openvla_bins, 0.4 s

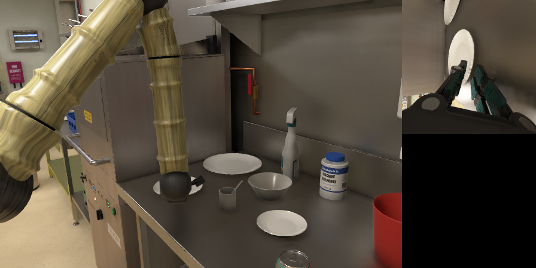R -77 198 1095, -4 28 96, 6 96 -28, 20. Camera 1425, -4 -96 -27

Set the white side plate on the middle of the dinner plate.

128 134 148 128 128 128 46
